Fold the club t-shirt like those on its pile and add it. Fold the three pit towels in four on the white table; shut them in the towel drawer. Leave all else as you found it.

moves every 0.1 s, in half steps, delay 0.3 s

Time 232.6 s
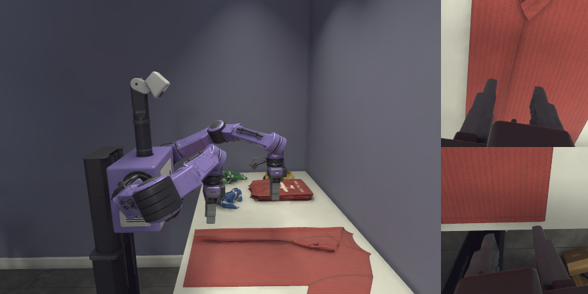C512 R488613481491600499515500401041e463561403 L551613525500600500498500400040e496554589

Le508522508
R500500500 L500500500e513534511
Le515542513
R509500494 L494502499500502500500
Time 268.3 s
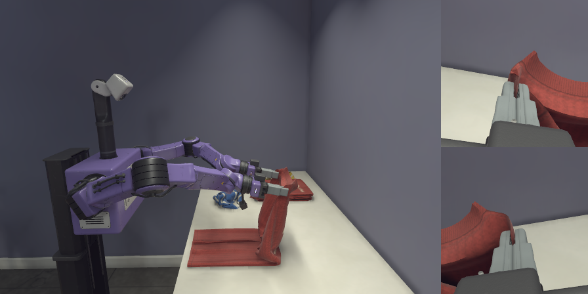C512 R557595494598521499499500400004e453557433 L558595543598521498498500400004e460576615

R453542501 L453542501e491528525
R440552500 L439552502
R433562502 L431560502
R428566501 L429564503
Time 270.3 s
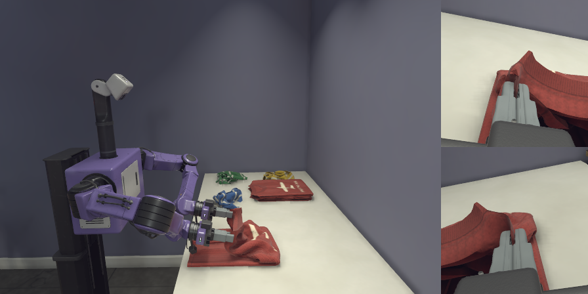C512 R506640495598519498498500400004e455581426 L507640544598519498498500400004e453602625

R414566500500500490500 L412566502502500491500e496550474
R506490499499500496500 L504492499501500496500e500500500
R518484500 L502500501500500500500
hold
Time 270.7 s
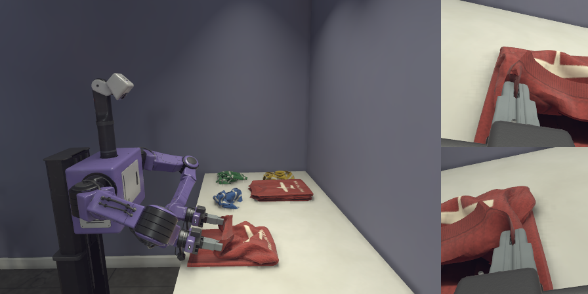C512 R496648495597524499499501400004e455589426 L497649544597525497497499400004e453604623

hold
hold
hold
hold
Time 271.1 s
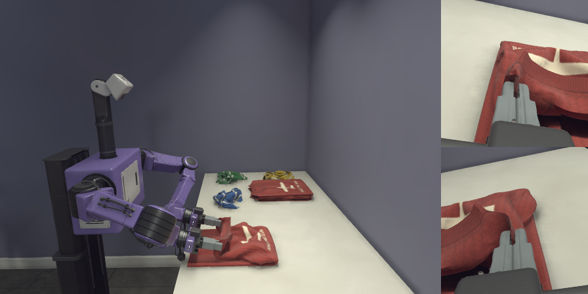C512 R498647495597523499499500400004e455589426 L496648544597524497497499400004e453605624

hold
hold
L500500500
hold
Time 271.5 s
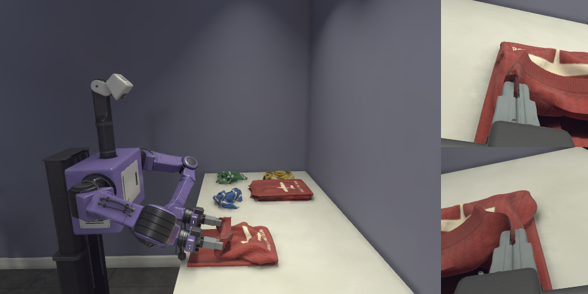C512 R498646495597522499499500400004e455588426 L496648544597523497497499400004e453605624

hold
R498500500501500506500 L500500500499498506500
R494500499501502512500 L498498500501498512500
R490500500501502522500 L496496499501498520500
R485502499501502529500 L494494499502500526500
R484502500502500533500 L492496500502500533500
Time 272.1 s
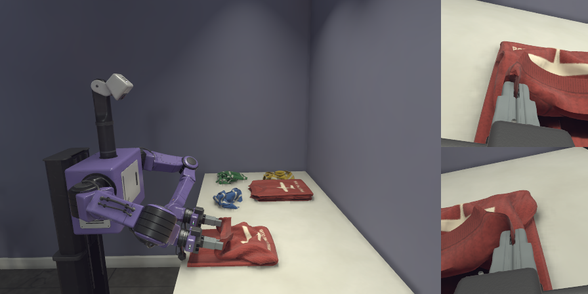C512 R498646495597523499499500400004e455588426 L496648544597524497497499400004e453605624

R482502500500500533500 L490496500502500533500
R479504499501500531500 L486498501501498531500
R473506500500502525500 L480502501502498524500
R463514501500502510500 L467510502500498510500
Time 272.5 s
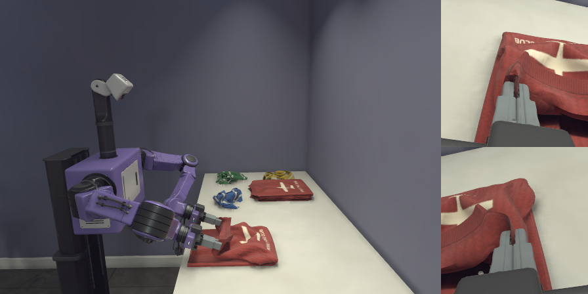C512 R496646495593537498498501400004e454584424 L496648544593537498498500400004e453602625

R453524501500500498500 L455520500501500498500
R447530500499500488500 L447528502501500487500
R447530502500500484500 L447530500500500484500
R459526501499500478500 L461526499499500478500
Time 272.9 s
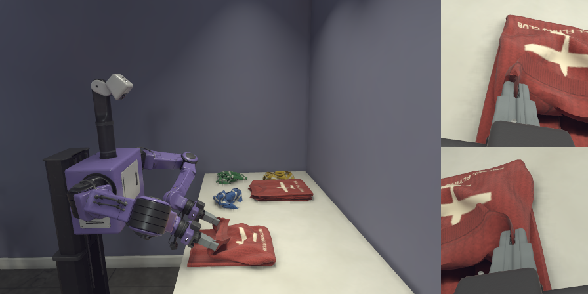C512 R492647495587550498497501400004e453581422 L493648544587550499499500400004e453600626

R473522500499500471500 L475522500499500471500
R486518501498500467500 L486520501498500467500
R490518500500500467500 L490518500500500467500
R492514500500500473500e487562505 L492514500500500473500
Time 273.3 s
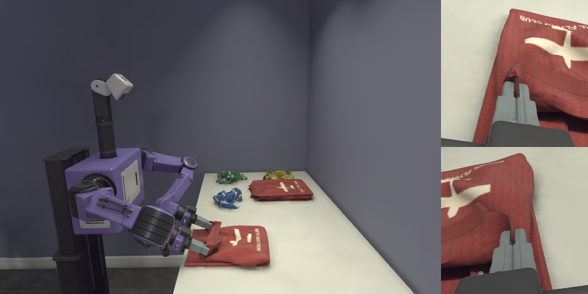C512 R483652495591542498498500400004e454590425 L484652544590543499499500400004e452607624

R494510499499500480500e485550499 L494510499499500480500
R496506499e487532497 L496506499
hold
hold
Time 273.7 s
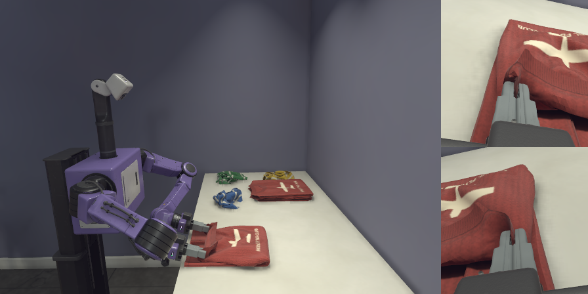C512 R481655495597525498498501400004e454601427 L482655544597526499499500400004e450614621

R502504500500500500500
hold
hold
hold
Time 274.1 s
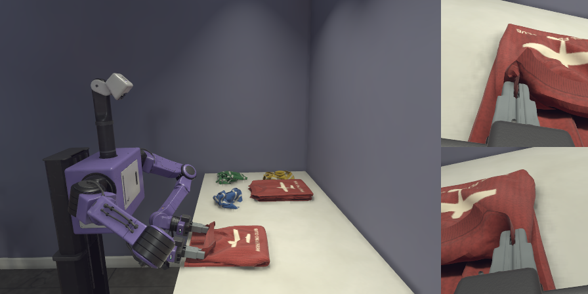C512 R480655495598520498498500400004e452605427 L482656544598521498499499400004e450615621

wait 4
L500500500
R501502498500500502511 L500500500502500500511
hold
R499502496500500502518 L499498502500500500515
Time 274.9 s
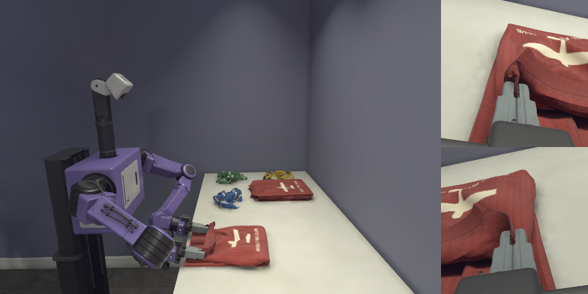C512 R480656495598520498498500400004e452605427 L482656544598521498499499400004e450615621

L497498503500500500500
R497500497 L495498505
R498500499499500502500 L495498503
hold
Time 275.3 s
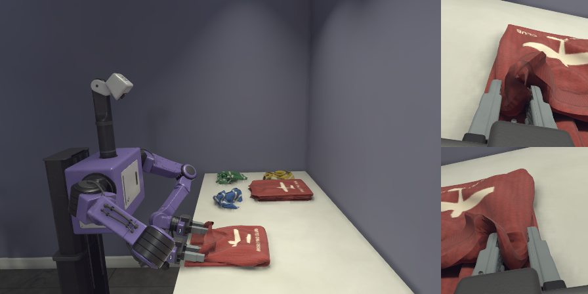C512 R480656495598521498498501400030e452605427 L482656545598521499499500400030e450615621

hold
R500500500500500500500
hold
hold
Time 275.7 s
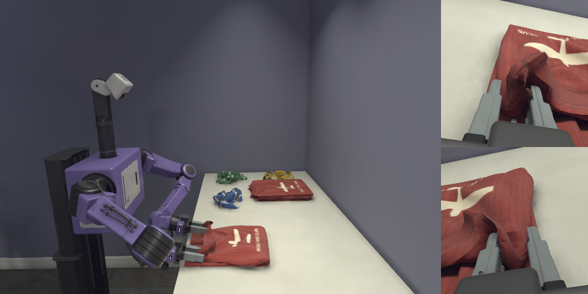C512 R480656495598521498498500400030e452605426 L481656545598521499498500400030e450615621

hold
B497500500
B485500500
B470500500
B458500500
B455500500
B461500500
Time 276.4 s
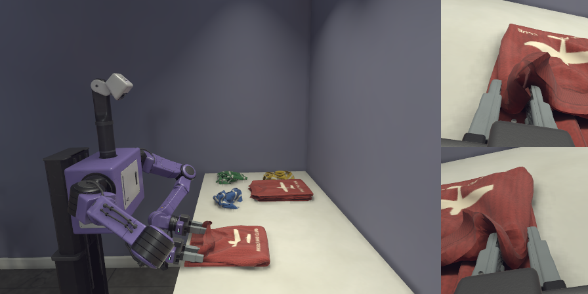C512 R479656495598522498498500400030e450604426 L479656545598521499499500400030e447615621

R504502499 B475500500
hold
hold
hold
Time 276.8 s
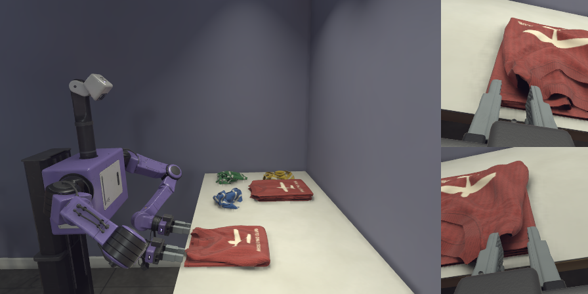C512 R459655495598521498498500400030e432605427 L460655545598520499498500400030e429615622

hold
hold
hold
hold
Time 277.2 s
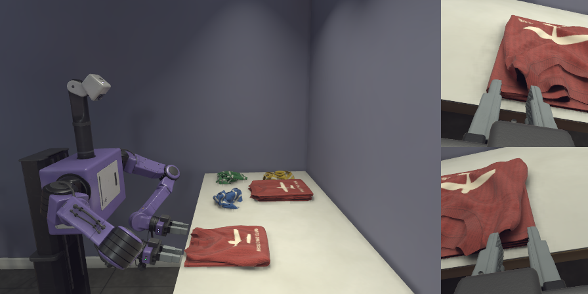C512 R458656495598522498498500400030e430604426 L459656545598521499499500400030e427615622

R502502500500500508503 L502502500500500508503
R500500500500500516509 L502500500500500516508
R502496500500500527500 L502498500500500527500
R504494501500500535505 L504494501500500535506
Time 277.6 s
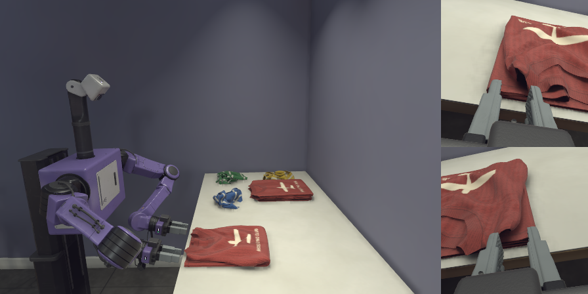C512 R458656495598521498498500400030e430604426 L458656545598521499499500400030e427615622

R506488501501500541500 L506490501501500541500
R506482501502500543506 L506484501500500545505
R506478501500500543500 L506478501500500545500
R508474500500500543500 L508474500500502543503
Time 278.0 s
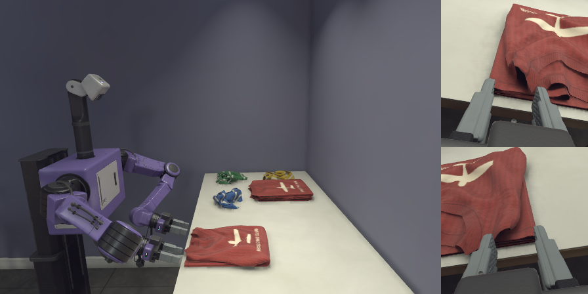C512 R458656495594534498498500400044e431599425 L459655545594533499499500400044e428612623

R510468500500500543500 L511468502500502543500
R512462497502500543505 L513462503502500543503
R515452494502500545500 L515454505502500545500
R517444494502500545503 L518444506500500545500
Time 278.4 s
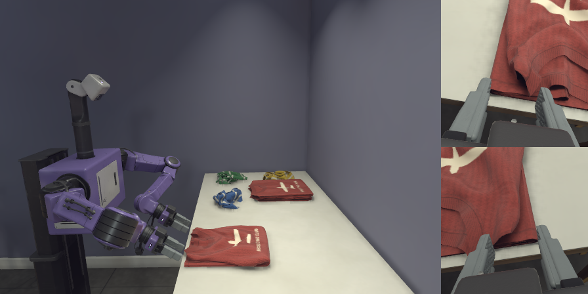C512 R459653495585553498498500400050e430586422 L460653545585553499499500400052e429604627

R520434491502500545500e465448473 L520436508500500545500
R522428491502500543503e468452477 L523428509500500543506e498444511
R522424489500500543500e474456484 L521424509500500543500e499448504
R520420487500500545506e480458492 L519420512500500543506e502450500
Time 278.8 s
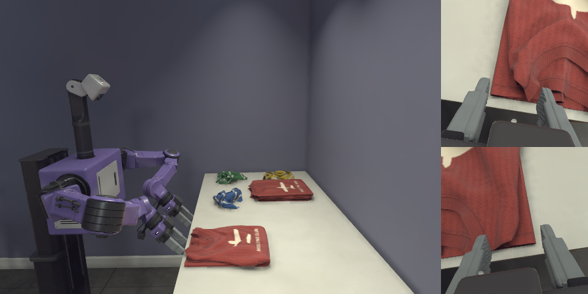C512 R462645494566575498498500400058e425575416 L463645546567575499498501400055e429594630

R518416488502500545500e485460499 L519416512500500545500e503446493
R518410488502500545506e491460506 L517410512500500545505e505444488
R517406486502500545500e495460514 L515406513500500545500e508442484
R515402484502500543505e501458520 L516402515500500543506e507440478
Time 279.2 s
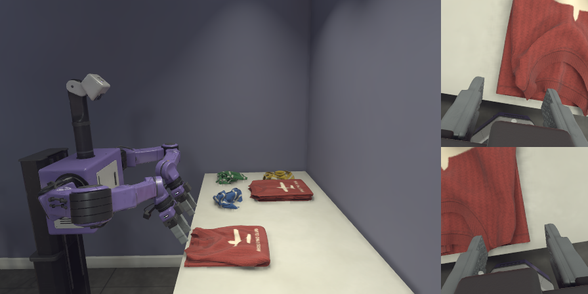C512 R465635492549587498498499400067e420567413 L466635548549587499498500400068e429585631

R513400485502500543500e504456526 L514398515500500543500e508438473
R511400485501500541500e507456531 L514400515501500539500e508438471
R509416487502500533500e507462531 L509416512500500533500
R506438490500500525500e506472525 L507438511499500523500
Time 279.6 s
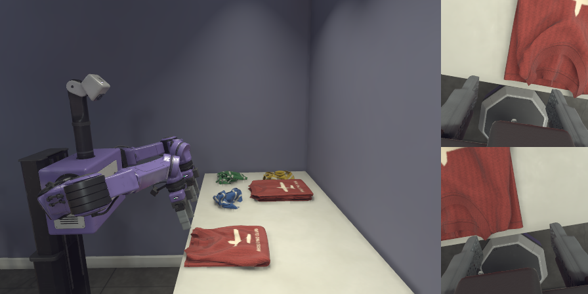C512 R469618489522597499498500400078e419560414 L470618550522597500498500400078e430575629

R503464495 L503464505499500515500
R501484498499500506503
hold
hold
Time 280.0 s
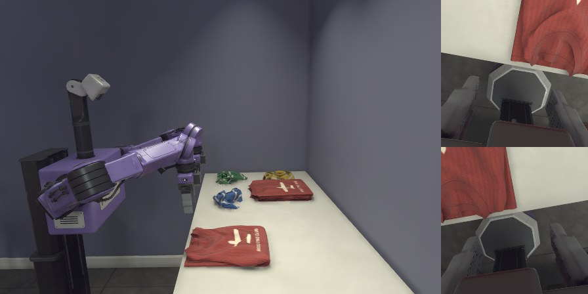C512 R470603487503600500498500400078e420554419 L472603553503600500498500400078e431566625

hold
hold
hold
R516512500499500496497 L518514500501500496500
R537526501501500494493 L538528497501500494496
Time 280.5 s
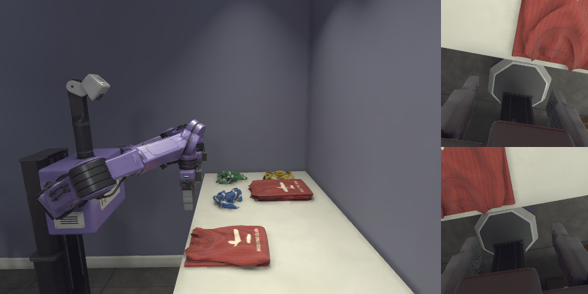C512 R471601487500600500498500400081e420553420 L472601553500600500498500400078e431565624

R564546501500500490500 L564546493502500489500
R583560503501500485497e533538517 L582560491501500485494e525548477
R593568502500500484500e538544520 L594568490500500484500e526558471
R597570504500500482496e539548524 L597570491500500482496e526562471
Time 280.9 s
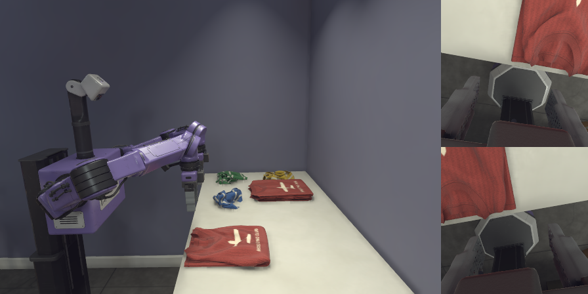C512 R474603487502600500498500400074e421554421 L475603553502600500498500400074e432566623

R597572504500500482500e538546528 L599572491500500482500
R599572503499498480497e536546530 L599572491499500480497
R599572501499498480500e532546529 L599572491499500480500
R599570501499500480496e533550533 L598570489499500480496
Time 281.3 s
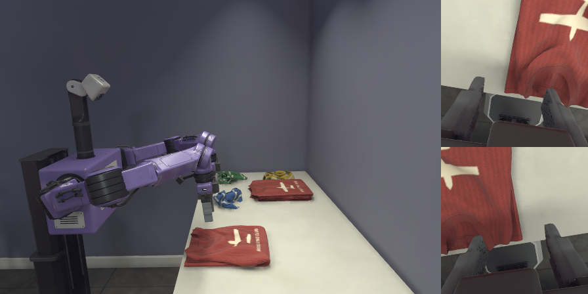C512 R489614487510599500498500400067e427560424 L491614551510599500498501400067e436574618

R599570501500500482500 L598570489499500480500
R599570503500500482496 L598570489499500480497
R599570503499500480500 L601570490499500480500
R596568504499500480500 L597568491500500482500
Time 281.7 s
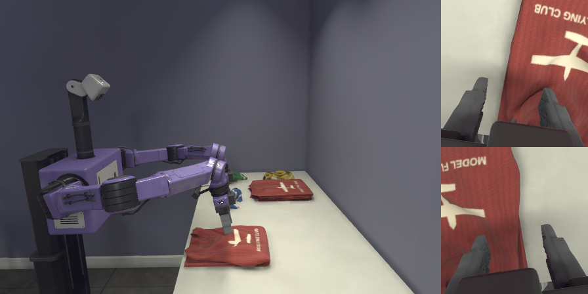C512 R506626488520598499498500400060e433568429 L507626549520598500498501400060e440583612

R579556502500500484500 L581558493500500484500e508532449
R558542501501500487500 L560542494499502488500
R533524500 L534524496
L516510498501500494497
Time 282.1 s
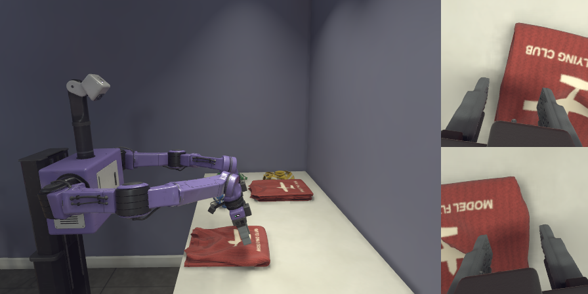C512 R522638488530595499498500400056e438575438 L523638548530595500498500400057e442589603

R504502501 L504502499499500496497
hold
hold
hold
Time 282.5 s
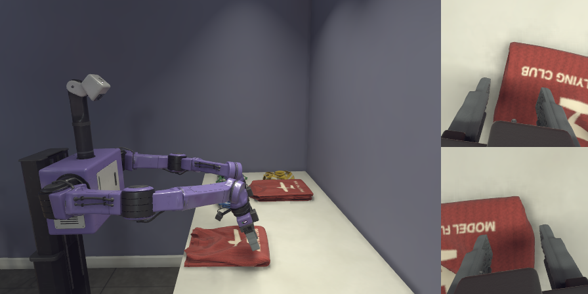C512 R528642488534594499498500400056e440579442 L529642547534594500498501400054e443592598

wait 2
R508508498 L506508499
R516520498502498500500 L514520499498500500500
R524536498504498499500e506530517 L524534498496502501500
R532544496506496499500 L532544496494502499500
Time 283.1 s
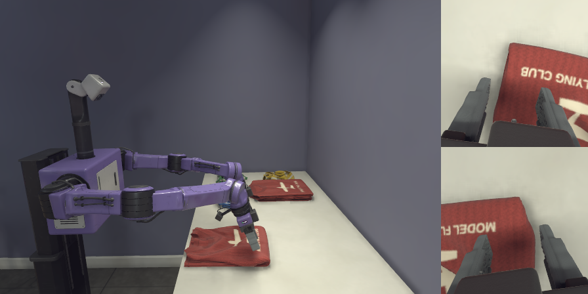C512 R528642488534594499498500400056e440579442 L529642547534594499498500400054e443592598

R536550496508496498500 L536550496492502500500
R536550496508496498500 L534550496492502500500
R530542497506498499500 L528542497
R522532499 L522532499496502499500
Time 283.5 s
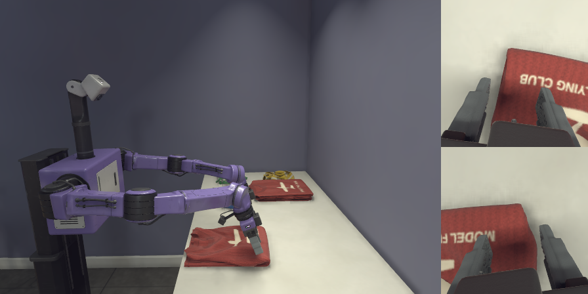C512 R531647488534594501499502400056e441583445 L532647547534594497497498400054e443594594

R512526499502500500500 L512526499
R506522499502500500500 L506524501
R502524500 L502524500
R500524500 L500524502
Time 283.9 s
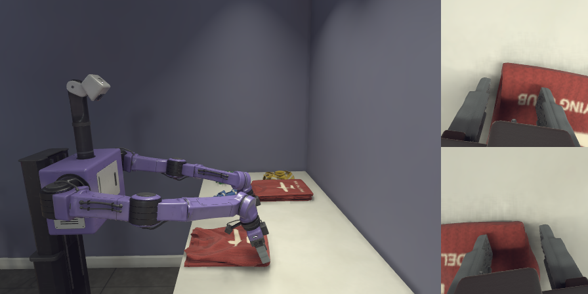C512 R536654487534594505501505400056e442589451 L537654546534594494496495400054e443596586

R500524500 L500524500
R500522500 L500522500
R500516500 L500516500
hold
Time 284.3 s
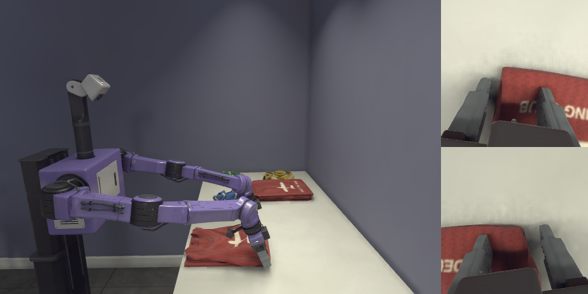C512 R537658487534594506501507400056e442591453 L538658546534594493496494400054e443597584

hold
hold
L500504500
hold
